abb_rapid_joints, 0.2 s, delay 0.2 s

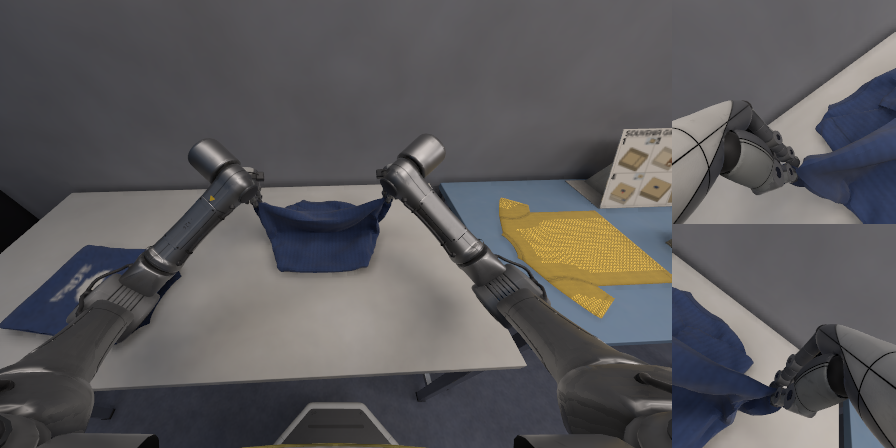R joints 42 26 -28 106 22 -95 39, 700 -162 178, 1 0 -100, 100 8 1, 0, tips 17 43 135, 25 55 136, 5 53 136, -11 51 131. L joints 37 36 -26 111 27 -95 45, 681 248 178, 1 0 -100, -100 -5 -1, 0, tips 17 -43 135, 27 -55 136, 4 -53 135, -12 -51 131. Torso joints 746. Base. Head 0 46. Camera 137 1 646, 69 0 -72, 0 -100 0
T_ROB_R: MoveAbsJ [41.6,25.5,-28.0,105.6,22.5,-95.1,39.4], vmax, fine, tool0;
T_ROB_R: g_MoveTo 0.0;
T_ROB_R: Set_thumb [17.2,43.2,135.0];
T_ROB_R: Set_index [24.9,55.3,136.0];
T_ROB_R: Set_middle [4.6,52.6,135.9];
T_ROB_R: Set_ring [-11.1,51.3,131.5];
T_ROB_L: MoveAbsJ [37.0,36.1,-26.1,111.2,26.6,-94.7,45.0], vmax, fine, tool0;
T_ROB_L: g_MoveTo 0.0;
T_ROB_L: Set_thumb [17.2,-42.9,134.8];
T_ROB_L: Set_index [26.5,-55.4,136.2];
T_ROB_L: Set_middle [4.5,-53.0,134.7];
T_ROB_L: Set_ring [-11.5,-51.3,131.3];
Set_torso [746.5];
Set_base [0.0,0.0,0.0];
Set_head [0.1,46.1];

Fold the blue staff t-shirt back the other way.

T_ROB_R: MoveAbsJ [41.2,28.9,-23.5,115.6,31.6,-101.0,34.5], vmax, fine, tool0;
T_ROB_R: Set_thumb [22.6,83.7,112.8];
T_ROB_R: Set_index [19.5,31.5,124.1];
T_ROB_R: Set_middle [5.5,39.6,128.3];
T_ROB_R: Set_ring [-11.1,51.8,131.4];
T_ROB_L: MoveAbsJ [36.3,39.7,-21.3,121.0,35.5,-99.8,41.1], vmax, fine, tool0;
T_ROB_L: Set_thumb [22.8,-83.4,113.3];
T_ROB_L: Set_index [19.0,-31.3,123.8];
T_ROB_L: Set_middle [5.8,-43.9,129.0];
T_ROB_L: Set_ring [-11.6,-51.7,131.2];
Set_base [0.2,0.0,0.0];
Set_head [0.2,46.1];
